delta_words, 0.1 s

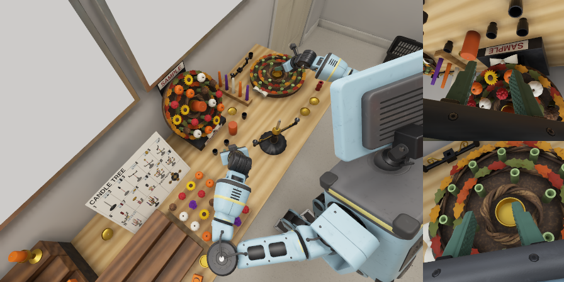R 308 982 991, -43 71 56, 80 1 61, 48. L -7 909 423, -15 77 62, -97 0 -22, 45. Base. Camera 1113, -9 88 46, 99 11 0

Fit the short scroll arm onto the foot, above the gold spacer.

R left 1 tipaway 0 L left 1 down 1 tipaway 0 B553492548
